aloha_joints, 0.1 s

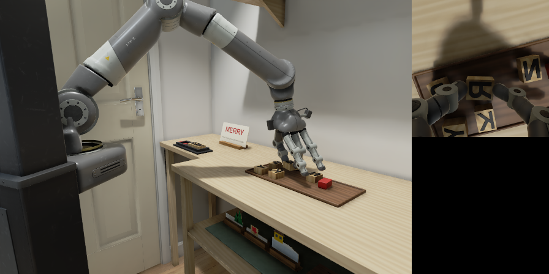R joints 40 38 -21 90 5 52 57, 437 -530 52, 10 -14 -98, -75 -66 2, 35, tips 0 -31 175, 30 107 170, 0 27 177, -30 109 169. Torso joints 637. Base. Camera -418 -599 306, 90 40 -20, 40 -92 -2
[0.693, 0.670, -0.366, 1.573, 0.088, 0.905, 1.002, 0.23, 0.000, -0.031, 0.175, 0.030, 0.107, 0.170, 0.000, 0.027, 0.177, -0.030, 0.109, 0.169, 0.637, 0.000, 0.000, 0.000]

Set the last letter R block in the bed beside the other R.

[0.637, 0.622, -0.400, 1.590, 0.059, 0.945, 1.063, 0.13, 0.000, -0.021, 0.173, 0.030, 0.104, 0.172, 0.000, 0.013, 0.173, -0.030, 0.101, 0.174, 0.637, 0.000, 0.000, 0.000]
